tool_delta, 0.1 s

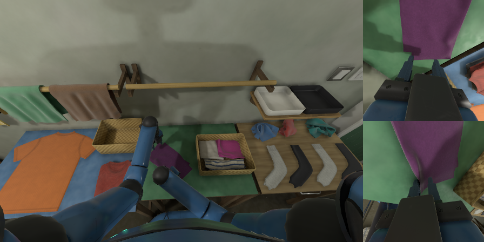R -35 817 238, 22 95 23, 66 -32 68, 24. L -158 784 432, 0 100 0, -70 0 -71, 50. Base. Head -3 52. Camera 1626, 0 78 62, 100 0 0

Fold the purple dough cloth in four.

R500498496502500500500 L500500500 B500500500
